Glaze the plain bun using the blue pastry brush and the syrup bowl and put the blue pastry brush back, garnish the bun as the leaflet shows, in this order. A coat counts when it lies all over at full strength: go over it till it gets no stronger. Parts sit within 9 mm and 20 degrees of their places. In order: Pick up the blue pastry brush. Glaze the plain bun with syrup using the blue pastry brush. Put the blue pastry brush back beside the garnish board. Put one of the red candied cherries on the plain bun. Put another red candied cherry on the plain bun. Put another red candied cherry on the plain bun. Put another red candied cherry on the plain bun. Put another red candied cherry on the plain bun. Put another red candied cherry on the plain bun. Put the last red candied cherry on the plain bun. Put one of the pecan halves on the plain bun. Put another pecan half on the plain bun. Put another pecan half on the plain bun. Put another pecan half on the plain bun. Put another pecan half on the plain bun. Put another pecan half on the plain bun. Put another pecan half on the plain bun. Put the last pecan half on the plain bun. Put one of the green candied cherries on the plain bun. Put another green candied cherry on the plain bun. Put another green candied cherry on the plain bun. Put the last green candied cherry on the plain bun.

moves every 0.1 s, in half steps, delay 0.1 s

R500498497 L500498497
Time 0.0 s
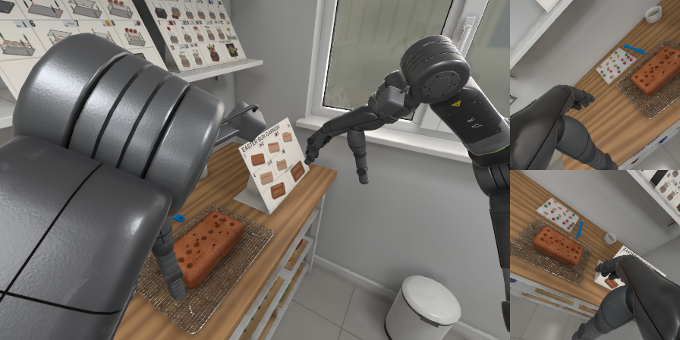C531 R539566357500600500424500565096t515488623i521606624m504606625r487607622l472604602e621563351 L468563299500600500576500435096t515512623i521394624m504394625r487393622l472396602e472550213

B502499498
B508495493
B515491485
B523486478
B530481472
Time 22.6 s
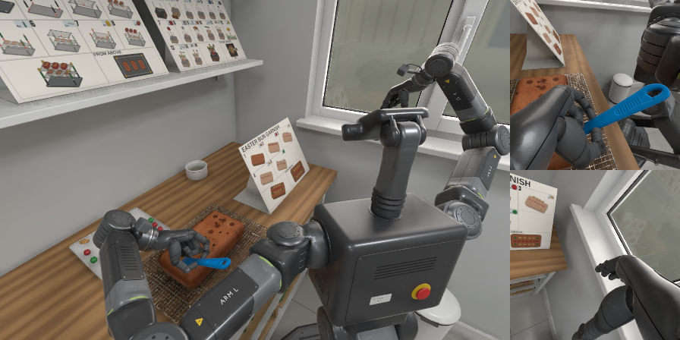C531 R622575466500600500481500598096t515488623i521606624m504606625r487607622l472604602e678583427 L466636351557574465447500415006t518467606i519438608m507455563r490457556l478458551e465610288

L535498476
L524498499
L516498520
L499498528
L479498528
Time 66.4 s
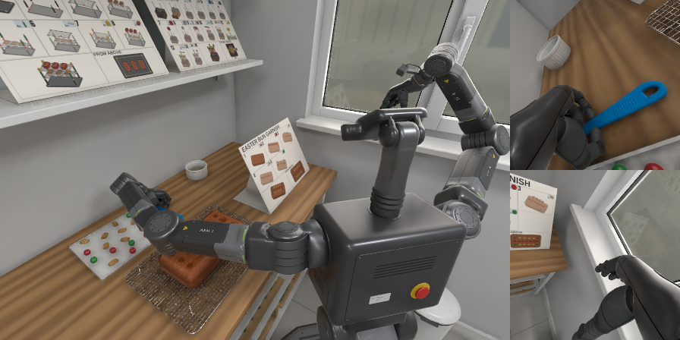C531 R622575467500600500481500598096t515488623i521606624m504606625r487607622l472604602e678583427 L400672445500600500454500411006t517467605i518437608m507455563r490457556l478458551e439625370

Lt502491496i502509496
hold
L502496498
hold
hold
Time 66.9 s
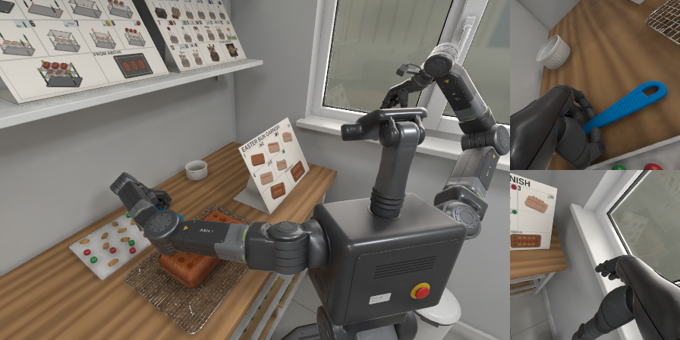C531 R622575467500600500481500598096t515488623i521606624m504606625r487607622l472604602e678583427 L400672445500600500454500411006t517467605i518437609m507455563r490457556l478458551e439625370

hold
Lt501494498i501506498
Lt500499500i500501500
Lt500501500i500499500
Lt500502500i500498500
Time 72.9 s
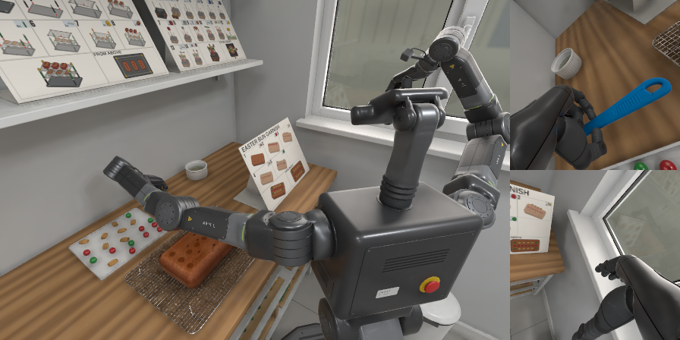C531 R622565466500600500481500598096t515488623i521606624m504606625r487607622l472604602e678574426 L399657446500600500453500412006t518468606i519439608m507455563r490457556l478458551e445617381

Le493486491
R504498498
Le495488491
hold
Le493486491
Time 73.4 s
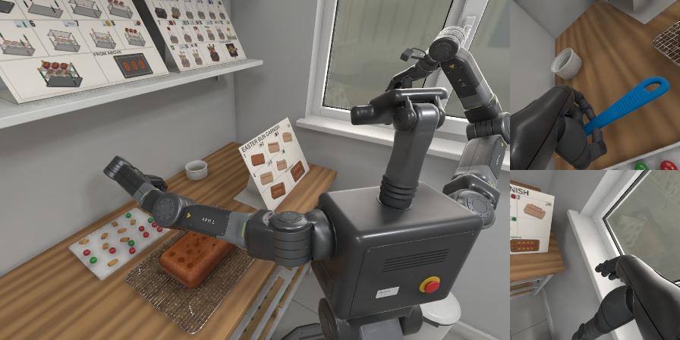C531 R622565467500600500481500598096t515488623i521606624m504606625r487607622l472604602e678574426 L399657446500600500452500412006t518468606i518440608m507455563r490457556l478458551e444615379

hold
Le495488493
hold
Le496484496
hold
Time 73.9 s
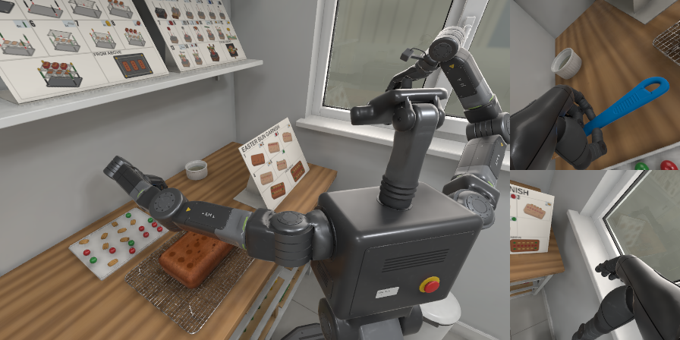C531 R622565467500600500481500598096t515488623i521606624m504606625r487607622l472604602e677574426 L399657446500600500453500412006t518468606i518440608m507455563r490457556l478458551e443612378

Le496486498
hold
hold
hold
hold
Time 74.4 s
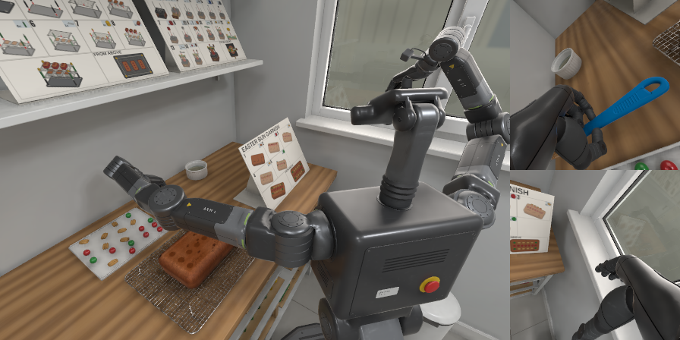C531 R622565467500600500481500598096t515488623i521606624m504606625r487607622l472604602e678574426 L399657446500600500453500412006t518468606i518440608m507455563r490457556l478458551e442609377

L513490508501494494500
L524480521499486490500
L534470536500478484500
L541464545502472480500
L544462551505470478500
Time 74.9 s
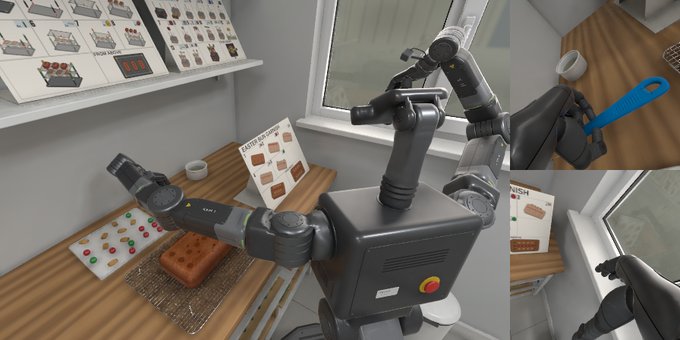C531 R622565467500600500481500598096t515488623i521606624m504606625r487607622l472604602e677574426 L403654450507600500461503408006t518468606i518440608m507455563r490457556l478458551e442609377

L544462551505468478500
L544464555505468478500
L544466557507470479500e500496498
L543468559508470479500e498494504
L541468561510470479500
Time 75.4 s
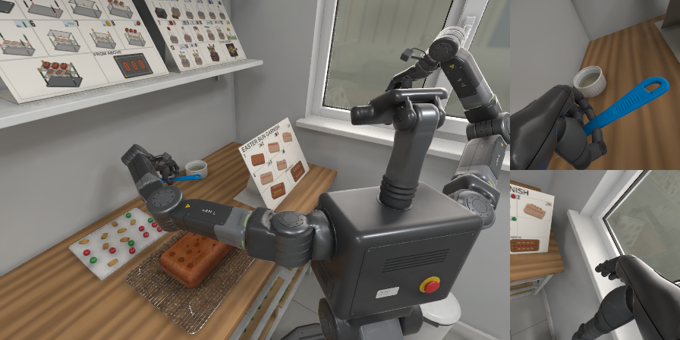C531 R622565467500600500481500598096t515488623i521606624m504606625r487607622l472604602e677574426 L415645465526596508490511401006t518468606i518440608m507455563r490457556l478458551e442609376

L539470563512470479500
L537472567512470481500
L536474569514470482500
L536476573516470482500
L534478574516470484500
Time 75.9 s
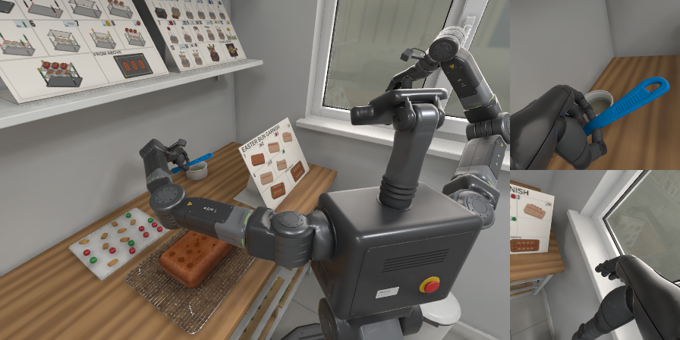C531 R622565467500600500481500598096t515488623i521606624m504606625r487607622l472604602e677574426 L425638484538589527520521404006t518468606i518440608m507455563r490457556l478458551e443609378

L533480578516470484500
L531482582518470484500t498495497e520500539
L530486586520470486500e525498545
L528486588521470488500
L526488586521472490500
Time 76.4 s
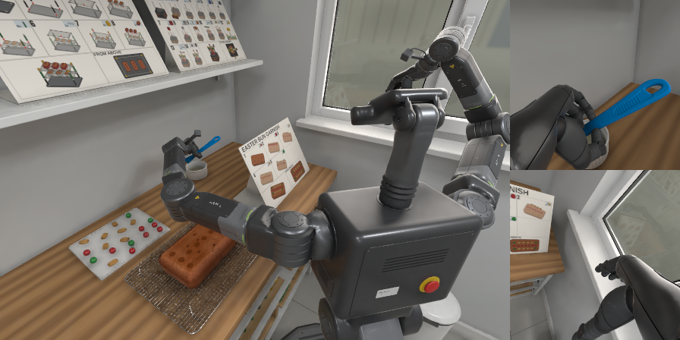C531 R622565467500600500481500598096t515488623i521606624m504606625r487607622l472604602e677574426 L433633507540577550548529417006t517468606i518440608m507455563r490457556l478458551e448610388

L520492569517478494500
L513494544512484497500
L504494521
hold
hold
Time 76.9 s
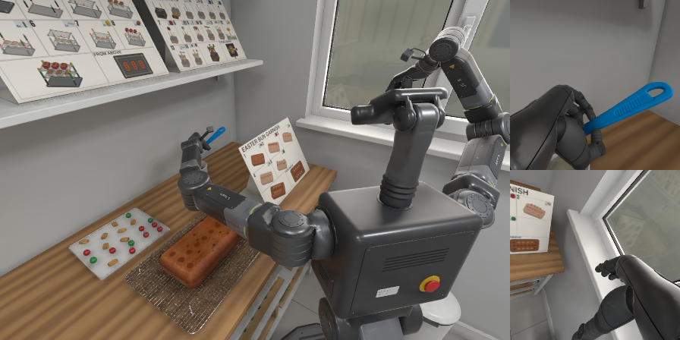C531 R622565467500600500481500598096t515488623i521606624m504606625r487607622l472604602e678574426 L437632523535567566562536431006t517468606i518440608m507455563r490457556l478458551e455610398

hold
L502498498
hold
hold
hold
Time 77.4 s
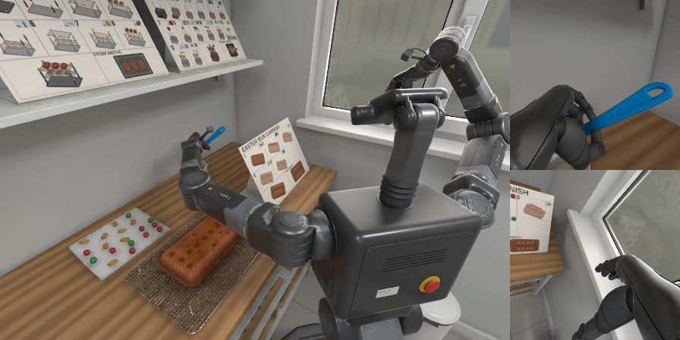C531 R622565467500600500481500598096t515488623i521606624m504606625r487607622l472604602e678574426 L437631523534567566563536431006t517468606i518440608m507455563r490457556l478458551e455610398

hold
L498498496
hold
L500498498500500498500t501495497
hold
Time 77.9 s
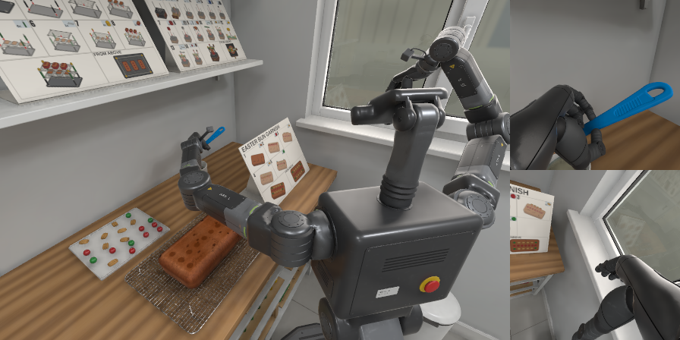C531 R622565467500600500481500598096t515488623i521606624m504606625r487607622l472604602e678574426 L437632523534567566562536431006t517468606i518440608m507455563r490457556l478458551e455610398

hold
hold
E508501
E531503
E564506
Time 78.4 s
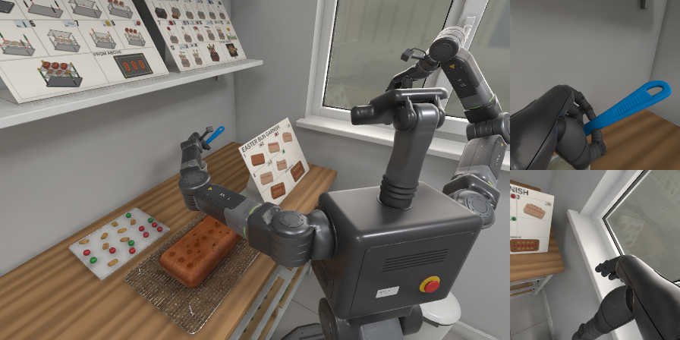C531 R622565467500600500481500598096t515488623i521606624m504606625r487607622l472604602e678574426 L437632523535567566563536431006t517468607i518440607m507455563r490457556l478458551e455611399

E596509
E618511
E626512
E616511
E592508
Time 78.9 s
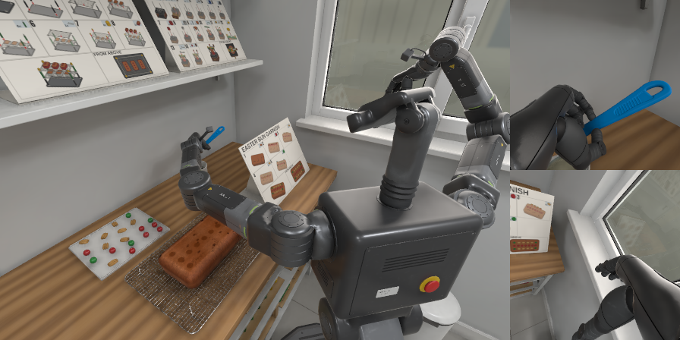C531 R622565467500600500481500598096t515488623i521606624m504606625r487607622l472604602e678574426 L437632523535567566563536431006t517468607i518440607m507455563r490457556l478458551e455611399

E556505
hold
hold
hold
hold
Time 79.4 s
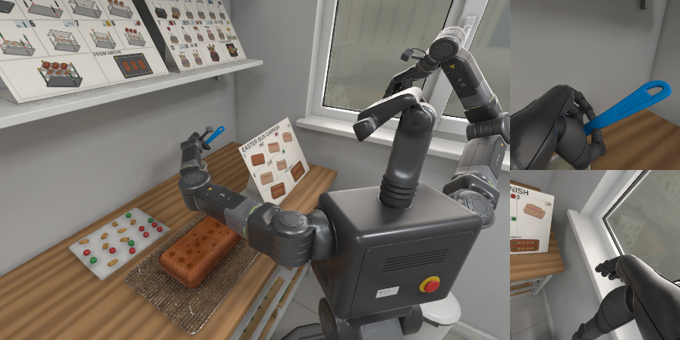C531 R622565467500600500481500598096t515488623i521606624m504606625r487607622l472604602e678574426 L437632523535567566563536431006t517468607i518440607m507455563r490457556l478458551e455611399

hold
hold
L502506496
L502520496
L502542499502500499500
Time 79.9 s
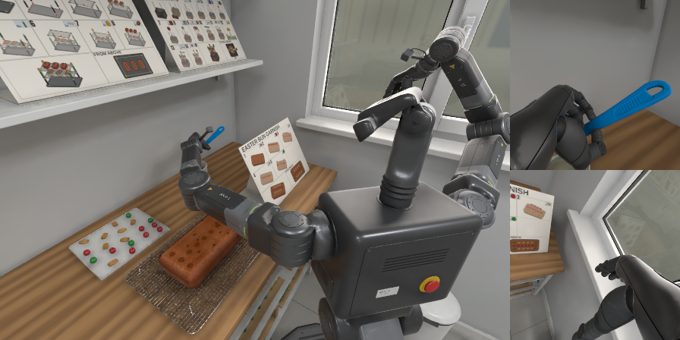C531 R622565467500600500481500598096t515488623i521606624m504606625r487607622l472604602e678574426 L437632523535567566563536431006t517468607i518440607m507455563r490457556l478458551e455611398

L503558500
L504572499503500498500
L502566499503500498500
L503550500
L502526499502500499500
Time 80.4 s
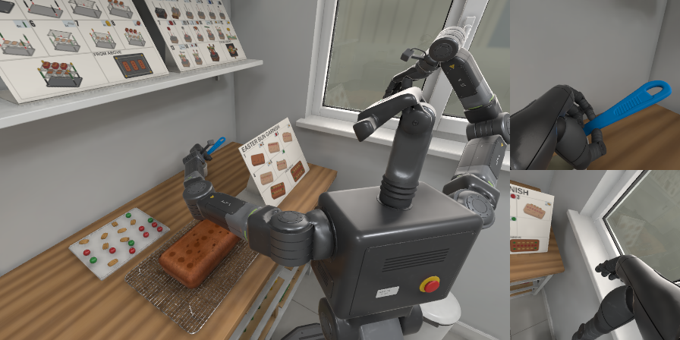C531 R622565467500600500481500598096t515488623i521606624m504606625r487607622l472604602e678574426 L437648523536565567563536431006t517468607i518440607m507455563r490457556l478458551e458621400

L503496498
L500468497
L500432497e483454493
L501408492500502500500e476438488
L502402469497506500500
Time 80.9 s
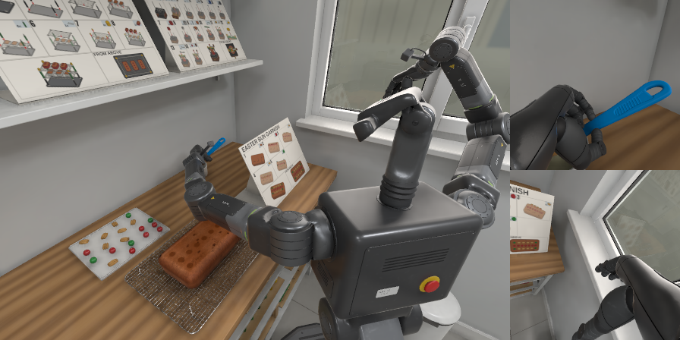C531 R622565467500600500481500598096t515488623i521606624m504606625r487607622l472604602e678574426 L437645523537564567563536431006t517468607i518440607m507455563r490457556l478458551e457620399

L504418440496512501500
L504448413494518499500
L506476396493522497500
L509492390493526497500
L513494389493526497500
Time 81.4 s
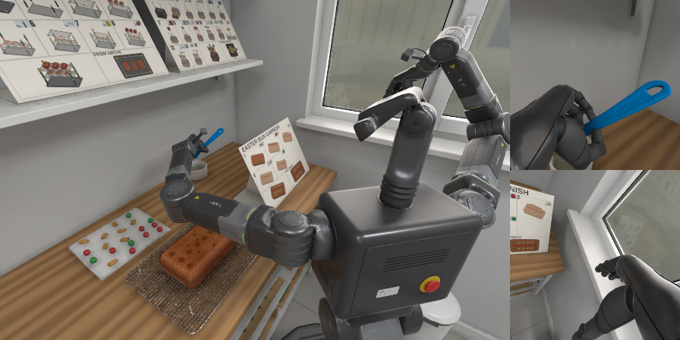C531 R622565467500600500481500598096t515488623i521606624m504606625r487607622l472604602e678574426 L438629507544567560555533423006t517468607i518440607m507455563r490457556l478458551e445610382

L517494391492528499500
L519494390492528499500e477494418
L520494392492530499500e482488421
L521494393492530499500
L524494394491530501500
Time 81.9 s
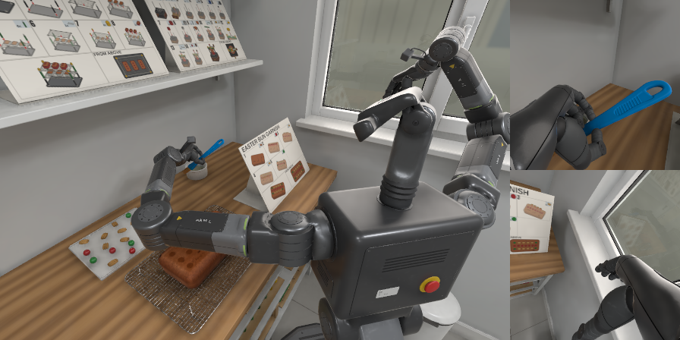C531 R622565467500600500481500598096t515488623i521606624m504606625r487607622l472604602e677574426 L442628478557570544536526411006t517468607i518440607m507455563r490457556l478458551e438610359

L526494392491532501500
L530494394491532501500
L532494395491532501500
L534494397490532503500
L534494397490534503500
